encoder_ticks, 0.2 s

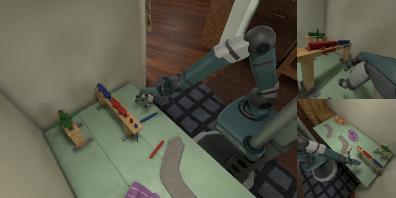R joints -48 22 119 -19 38, 435 469 120, 0 56 -83, 93 30 20, 16, tips 15 25 124, 15 69 126, 6 43 74. Torso joints 492. Base. Camera -32 755 854, 50 -37 -78, -59 -81 0
1500,2303,3406,1833,2486,16,15,25,124,15,69,126,6,43,74,492,0,0,2048

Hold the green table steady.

1505,2335,3506,1688,2656,16,15,24,124,15,70,126,6,44,74,492,0,0,2048
